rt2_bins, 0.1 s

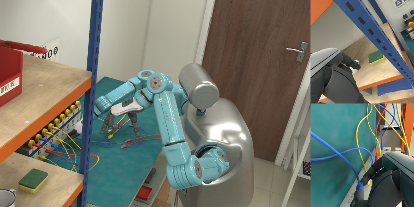R 670 -256 822, 62 -25 -74, 35 94 -3, 5, tips 18 33 107, 18 59 108, 6 46 62. L 475 299 1210, 0 0 -100, -100 0 0, 72, tips 15 12 123, 16 -105 124, 6 -44 74. Base. Camera 565 1471 1938, -14 -88 -46, -99 9 14

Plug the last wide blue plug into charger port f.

0 132 127 127 128 128 128 255 128 128 128 128 128 128 128 128 128 128 128 128 128 128 128 64 128 128 128 128 128 128 128 128 128 128 128 128
